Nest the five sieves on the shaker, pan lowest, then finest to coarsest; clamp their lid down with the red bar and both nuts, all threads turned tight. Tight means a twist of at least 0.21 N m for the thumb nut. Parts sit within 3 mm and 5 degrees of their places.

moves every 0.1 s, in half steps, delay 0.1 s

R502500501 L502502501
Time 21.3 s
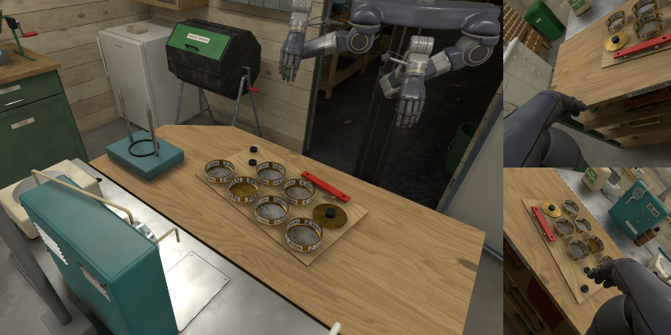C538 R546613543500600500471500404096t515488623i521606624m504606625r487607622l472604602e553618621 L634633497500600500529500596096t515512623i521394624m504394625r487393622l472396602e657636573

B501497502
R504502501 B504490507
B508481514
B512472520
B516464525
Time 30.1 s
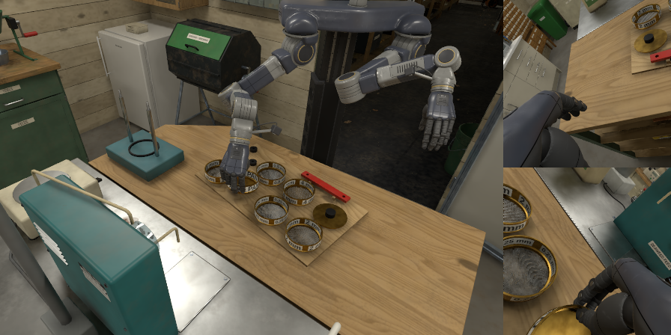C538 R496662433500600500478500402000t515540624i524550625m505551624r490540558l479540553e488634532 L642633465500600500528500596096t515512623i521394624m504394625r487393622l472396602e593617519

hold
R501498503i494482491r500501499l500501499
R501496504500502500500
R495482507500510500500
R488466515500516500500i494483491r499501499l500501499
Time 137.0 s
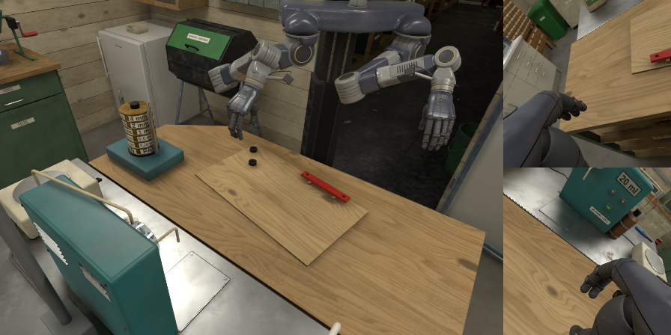C538 R505633464499600500436500423044t514517624i523576625m506577625r490540566l478539560e477614538 L642633465500600500528500596096t515512623i521394624m504394625r487393622l472396602e593617519

R602534481500506500500e505432421
R602534481499506497500e519432411
R603534480499508497500e533432401
R601536479501508498500e547448398
R600536481500508500500e565460396
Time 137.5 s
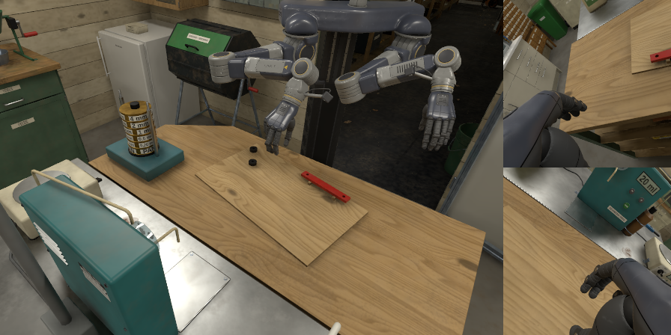C538 R533643458499600500431500427044t514517624i523576625m506577625r490540566l478539560e485597512 L642633465500600500528500596096t515512623i521394624m504394625r487393622l472396602e593617519

R600536481500508500500e576470402
R600538481498506499500e585484411
R595546483499506497500e585508424
R584552485501506498500e576530442
R562552488e558534461
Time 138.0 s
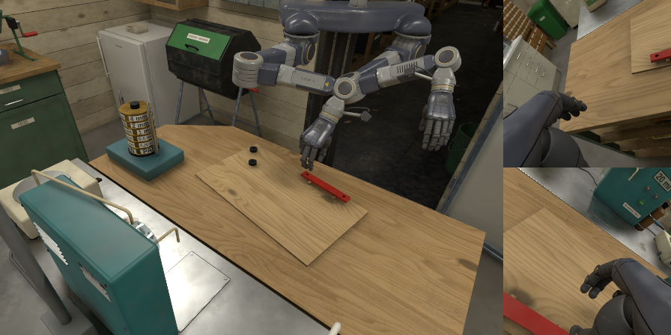C538 R560654452500600500427500432044t514517624i523576625m506577625r490540566l478539560e507595489 L642633465500600500528500596096t515512623i521394624m504394625r487393622l472396602e593617519

R534550495498502499500e535528481
R513534500
R502514501
R499504502
hold
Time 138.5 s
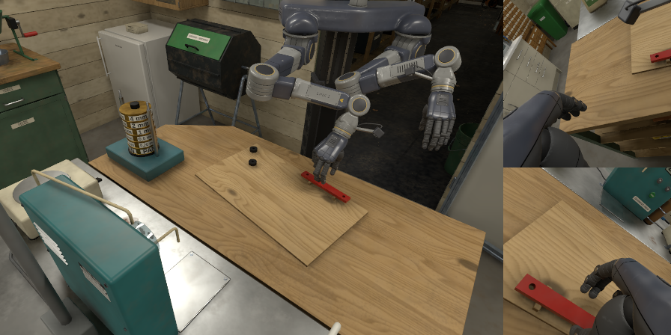C538 R566663451500600500426500433044t514517624i523576625m506577625r490540566l478539560e512600486 L642633465500600500528500596096t515512623i521394624m504394625r487393622l472396602e593617519

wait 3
R499502502
hold
hold
R499500502
hold
R501504503
R502518501
R502534501
